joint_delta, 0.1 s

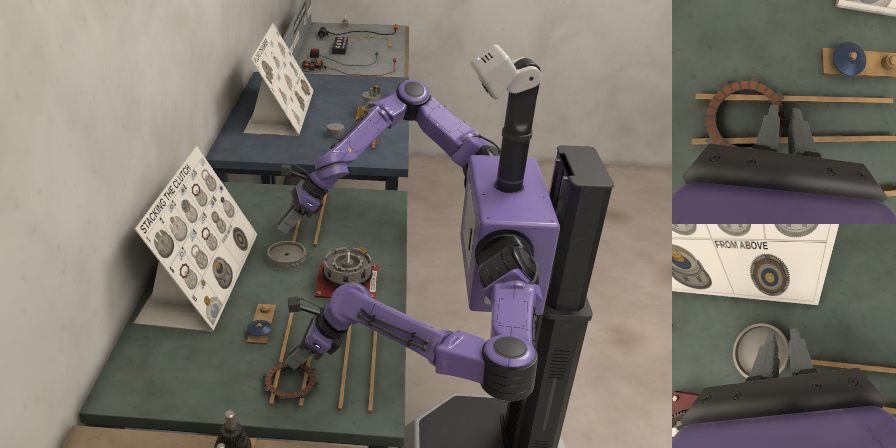R joints 124 40 55 108 62 56 46, 600 -131 71, 60 14 -79, 24 -97 0, 19. L joints 135 88 42 126 52 66 17, 508 336 28, 57 -9 -82, -16 -99 0, 18. Torso joints 616. Base. Camera 332 1481 1065, 7 -85 -52, -100 -8 1

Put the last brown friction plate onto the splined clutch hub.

R500500500500499500501500 L513501511501517518475491 B500500500
